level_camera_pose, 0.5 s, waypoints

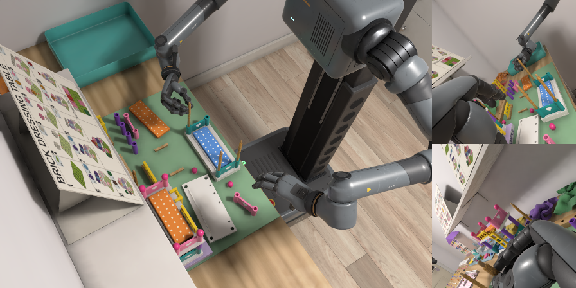R -21 1234 851, 73 4 -68, -68 6 -73, 4, tips 17 34 124, 24 54 125, 6 55 125, -14 43 56. L 244 1158 523, -27 94 21, 74 34 -58, 96, tips 17 13 122, 29 -106 123, 6 -107 125, -18 -107 121. Base. Camera 1415, 5 86 50, 100 -6 0
R495809463573504432432506427004t500500500i500500500m500500500r500500500 L561790381473594521574534442096t500500500i500500500m500500500r500500500 B500500500

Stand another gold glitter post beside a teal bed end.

R495810463573504432432506427000t503519493i499486494m500494497
